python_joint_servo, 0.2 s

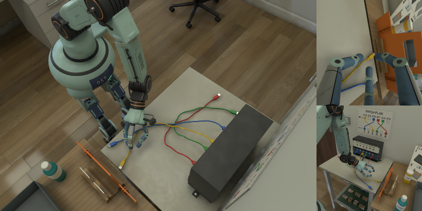R joints -1 39 127 67 -49 51, 455 -165 75, 40 -69 -61, -60 -69 39, 32, tips 0 -24 146, 21 12 147, -21 12 147. Torso joints 285. Base. Camera 825 -349 1016, -38 35 -86, 74 67 -5
arm.servo_j([-0.022, 0.673, 2.209, 1.169, -0.863, 0.898])
arm.gripper.move(0.032)
arm.move_thumb(0.000, -0.024, 0.146)
arm.move_index(0.021, 0.012, 0.147)
arm.move_middle(-0.021, 0.012, 0.147)
torso.move(0.285)
base.move(0.000, 0.000, 0.000)

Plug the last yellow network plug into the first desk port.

arm.servo_j([0.001, 0.706, 2.157, 1.313, -0.853, 0.859])
arm.move_middle(-0.022, 0.012, 0.147)
